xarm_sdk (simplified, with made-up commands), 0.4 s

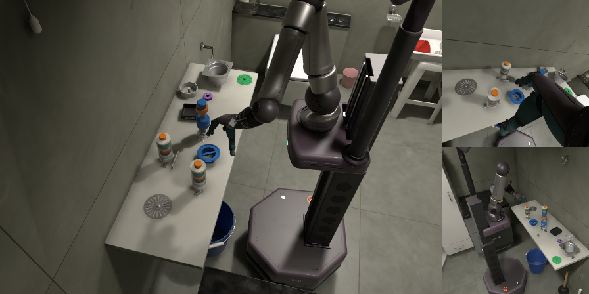R 385 147 1091, 20 21 -96, 72 -69 0, 96, tips 15 -13 123, 24 105 124, 6 107 125, -10 40 66, -22 39 60. Base. Camera 285 961 2070, 8 -63 -77, -99 -12 0
arm.set_servo_cartesian([385.1, 147.1, 1090.9, 179.9, -17.1, 46.2])
arm.set_gripper_position(850)
arm.move_thumb(15.2, -12.5, 122.9)
arm.move_index(24.1, 105.3, 124.5)
arm.move_middle(5.9, 107.1, 125.3)
arm.move_ring(-9.5, 40.0, 66.1)
arm.move_little(-21.6, 39.3, 59.7)
base.move(0.0, 0.0, 0.0)

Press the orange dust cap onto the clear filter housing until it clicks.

finish()
